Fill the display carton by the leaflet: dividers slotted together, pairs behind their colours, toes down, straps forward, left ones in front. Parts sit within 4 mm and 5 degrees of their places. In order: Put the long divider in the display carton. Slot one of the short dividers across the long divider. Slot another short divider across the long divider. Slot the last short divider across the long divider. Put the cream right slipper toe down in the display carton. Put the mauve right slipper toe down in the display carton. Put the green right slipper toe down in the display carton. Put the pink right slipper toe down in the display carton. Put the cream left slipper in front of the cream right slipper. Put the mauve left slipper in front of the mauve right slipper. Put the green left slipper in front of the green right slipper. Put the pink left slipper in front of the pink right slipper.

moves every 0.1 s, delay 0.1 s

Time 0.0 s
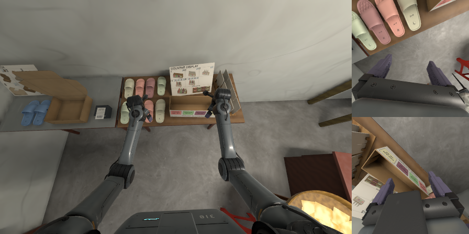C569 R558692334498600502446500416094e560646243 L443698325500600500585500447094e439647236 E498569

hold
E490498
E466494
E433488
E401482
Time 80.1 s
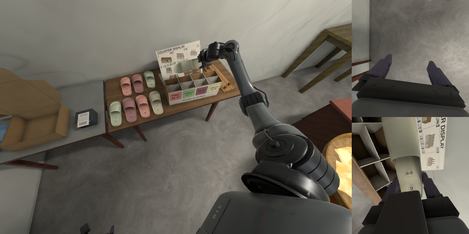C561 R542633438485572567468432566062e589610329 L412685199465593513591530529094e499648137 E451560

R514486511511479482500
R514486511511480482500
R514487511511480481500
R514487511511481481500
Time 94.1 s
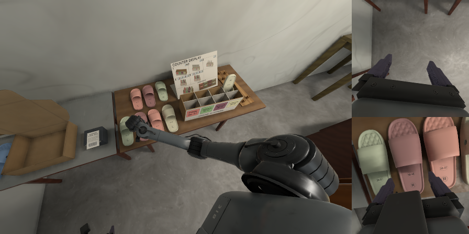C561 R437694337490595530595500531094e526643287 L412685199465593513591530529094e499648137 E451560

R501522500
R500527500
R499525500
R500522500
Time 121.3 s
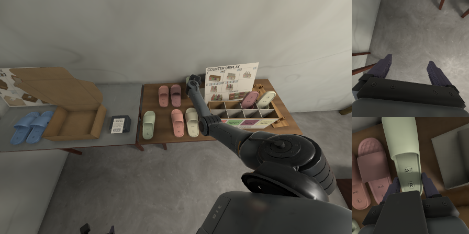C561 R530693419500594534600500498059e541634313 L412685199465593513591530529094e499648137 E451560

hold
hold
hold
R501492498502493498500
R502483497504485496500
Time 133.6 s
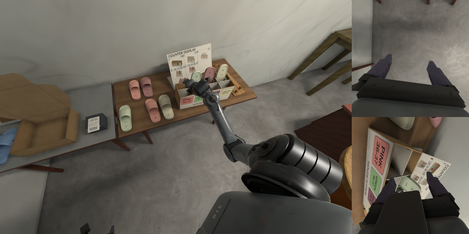C561 R517655396480569570439436547084e570651286 L412685199465593513591530529094e499648137 E451560

R470510484487521518500
R470511486487521517500
R469512487488522517500
R469513487488523516500
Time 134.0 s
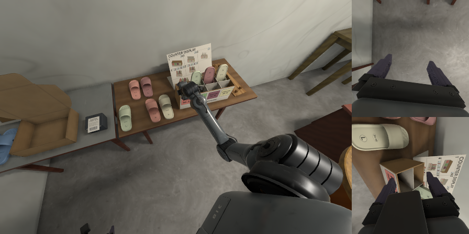C561 R503660390482577562478436573084e564651288 L412685199465593513591530529094e499648137 E451560

R469513487488523515500
R469514488488524515500
R468515488488524515500
R468515488488524514500
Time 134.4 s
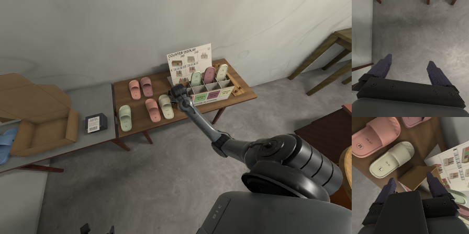C561 R489666384484583553521451584084e556649293 L412685199465593513591530529094e499648137 E451560

R467516488488525513500
R467516489488526512500
R468517489489526511500
R468518489489526511500
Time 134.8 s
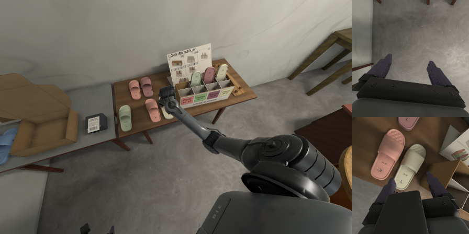C561 R475674379487589543561473575084e543646296 L412685199465593513591530529094e499648137 E451560

R468520489489526510500
R468522489489527510500
R470525490490527509500
R472529490491524507500
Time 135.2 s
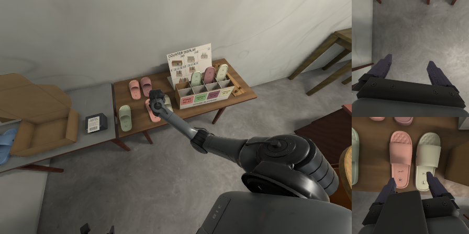C561 R461684375489594533589495546084e526640294 L412685199465593513591530529094e499648137 E451560

R479528492495515504500
R488524495498506501500
R496514498
R499504500
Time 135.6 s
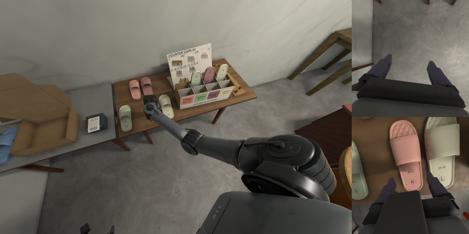C561 R455694372490595529594500533084e518636292 L412685199465593513591530529094e499648137 E451560

R500500501500500501500
hold
hold
hold
hold
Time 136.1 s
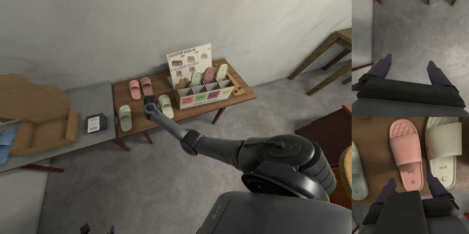C561 R455694372490595529595500533084e518636292 L412685199465593513591530529094e499648137 E451560

hold
R501500499
hold
R500501500
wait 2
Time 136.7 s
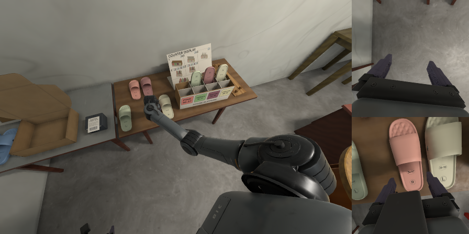C561 R455694372490595529595500533084e518637291 L412685199465593513591530529094e499648137 E451560

R500511500500500500510
R501522501
R501527500500499500500
R501526500
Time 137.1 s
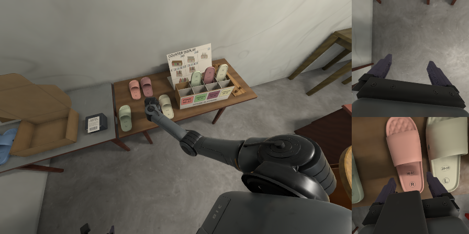C561 R455702373490595529594500533091e517636291 L412685199465593513591530529094e499648137 E451560

R500524499
R500519500
R500510500
hold
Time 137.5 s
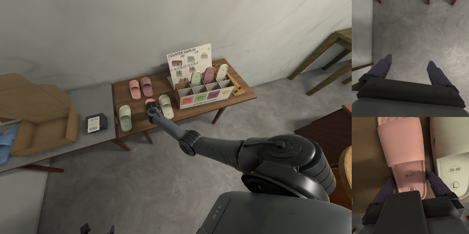C561 R455710372489595529594500533094e516635291 L412685199465593513591530529094e499648137 E451560

R500500500
hold
hold
hold
R500500500500500500462
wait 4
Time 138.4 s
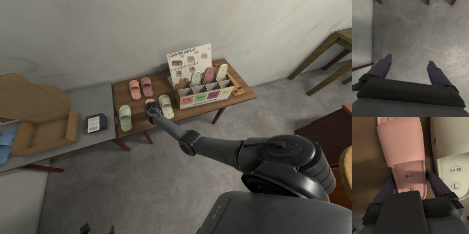C561 R455710372489595529594500533091e516635291 L412685199465593513591530529094e499648137 E451560

hold
hold
hold
hold
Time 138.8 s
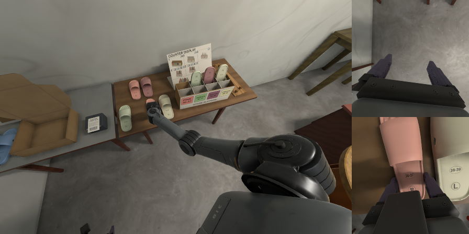C561 R455710372489595529594500533066e516635291 L412685199465593513591530529094e499648137 E451560

hold
R500494499
R501485497
R502475495
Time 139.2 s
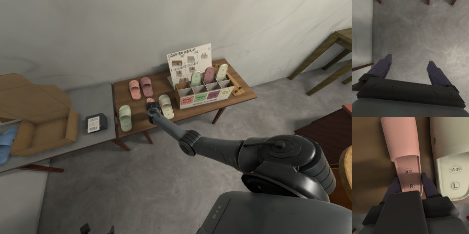C561 R455708372489595529594500533059e517636290 L412685199465593513591530529094e499648137 E451560

R503468495
R502468496
R501475497e502500501
R500484497
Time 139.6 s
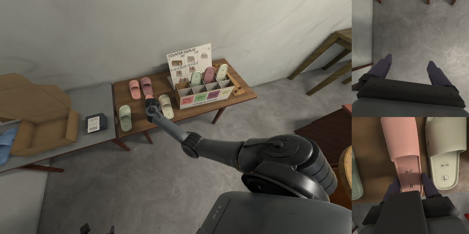C561 R456695370489595529594500533059e520639289 L412685199465593513591530529094e499648137 E451560

R499492499
hold
hold
R500500500
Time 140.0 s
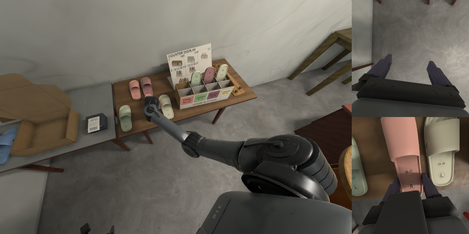C561 R456693369489595529594500533059e520638290 L412685199465593513591530529094e499648137 E451560

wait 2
R505491506503493498500
R511481512506485496500
R516474517509479494500
R518471518510476492500
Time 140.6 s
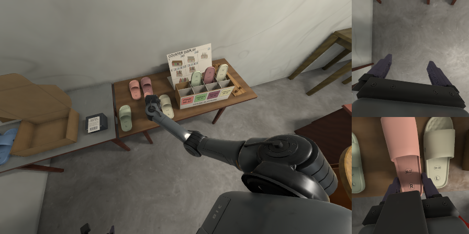C561 R459687373489594533588494547059e526641292 L412685199465593513591530529094e499648137 E451560

R518470518511474491500
R517471518511474491500
R516472518511474490500
R516473518511475489500
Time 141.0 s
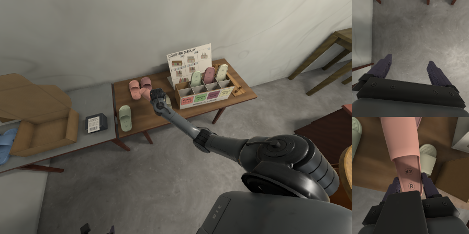C561 R467674380486589543561473575059e538643298 L412685199465593513591530529094e499648137 E451560

R516474517512475488500
R515474516512476488500
R515474516512476487500
R515475516512477486500
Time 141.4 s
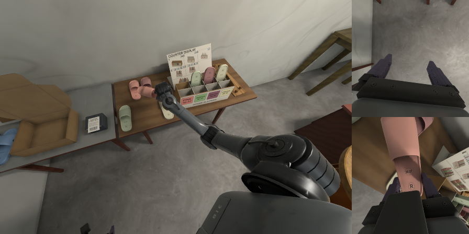C561 R474663388484583553523451584059e547643302 L412685199465593513591530529094e499648137 E451560

R514475516512477486500
R514475516512477485500
R515476515513478485500
R515476515513479484500
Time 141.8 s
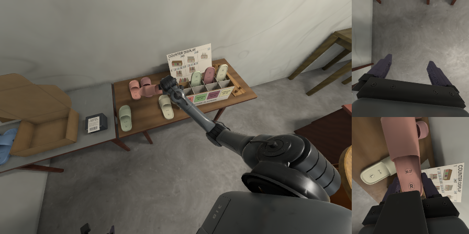C561 R480652395482576562480436574059e555642305 L412685199465593513591530529094e499648137 E451560

R515475516513480483500
R514475516513480483500
R515475516513480483500
R515476515513481482500
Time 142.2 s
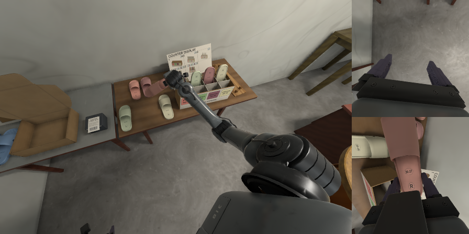C561 R487641402480568571443433548059e561640309 L412685199465593513591530529094e499648137 E451560

R516476516513482481500e515493510
R516476516513482481500e515492510
R516477516513483480500e518489511
R517477517514484479500e522486513
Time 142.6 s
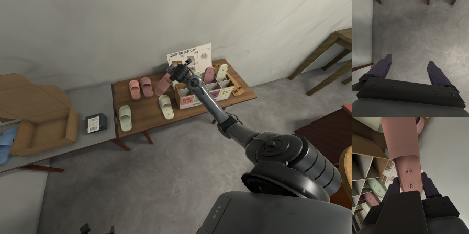C561 R494630408478559577416448516059e569635314 L412685199465593513591530529094e499648137 E451560

R518478518514484479500e526483514
R519480518514485479500e529480514
R522483519513486479500e533475514
R523487519512487479500e535473513
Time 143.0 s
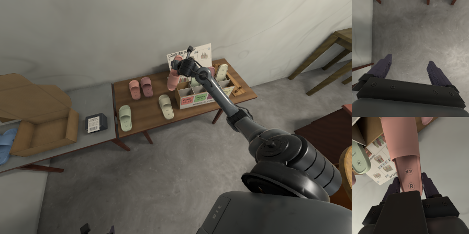C561 R502621416477549584403479486059e582626320 L412685199465593513591530529094e499648137 E451560

R522491519509491485500e527479508
R518497516505495493500
R510499508
R504500502500500499500
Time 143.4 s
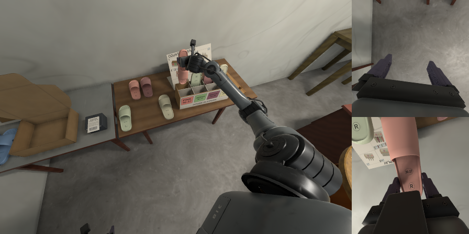C561 R511618424476544587404500473059e590620323 L412685199465593513591530529094e499648137 E451560

hold
hold
hold
R500511500
